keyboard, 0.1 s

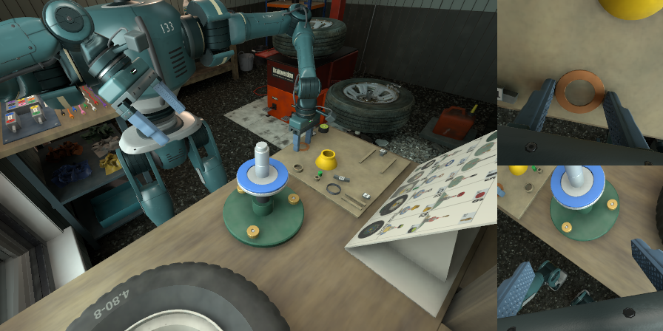R -174 235 418, 54 84 -2, -5 1 -100, 110. L 165 505 683, 0 100 0, -74 0 -67, 56. Base. Camera 526, -4 66 75, 100 6 0

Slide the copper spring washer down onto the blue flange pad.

L> x6
